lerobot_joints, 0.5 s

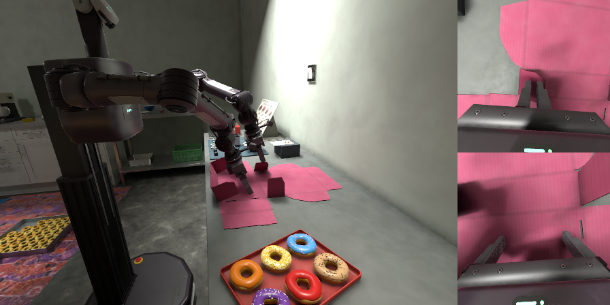R joints 88 14 -117 84 -54 -20 -24, 557 -33 18, 38 2 -92, 5 -100 0, 110. L joints 93 16 -114 66 -58 0 -35, 646 100 75, 29 -3 -96, 5 -100 5, 10. Torso joints 733. Base. Camera 470 -850 431, 2 95 -31, 100 -4 -6
{"right_j1.pos": 88.1, "right_j2.pos": 13.9, "right_j3.pos": -116.5, "right_j4.pos": 83.7, "right_j5.pos": -54.0, "right_j6.pos": -19.8, "right_j7.pos": -23.8, "right_grip.pos": 100, "left_j1.pos": 93.0, "left_j2.pos": 16.4, "left_j3.pos": -114.1, "left_j4.pos": 66.0, "left_j5.pos": -57.6, "left_j6.pos": -0.5, "left_j7.pos": -34.6, "left_grip.pos": 9, "t1.pos": 732.9, "forward.pos": 0.0, "left.pos": 0.0, "turn_left.pos": 0.0}

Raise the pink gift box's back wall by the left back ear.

{"right_j1.pos": 87.0, "right_j2.pos": 13.7, "right_j3.pos": -117.2, "right_j4.pos": 82.4, "right_j5.pos": -52.7, "right_j6.pos": -19.4, "right_j7.pos": -24.9, "right_grip.pos": 100, "left_j1.pos": 97.9, "left_j2.pos": 19.1, "left_j3.pos": -113.7, "left_j4.pos": 67.4, "left_j5.pos": -63.2, "left_j6.pos": 1.9, "left_j7.pos": -36.6, "left_grip.pos": 25, "t1.pos": 731.9, "forward.pos": 0.0, "left.pos": 0.0, "turn_left.pos": 0.0}
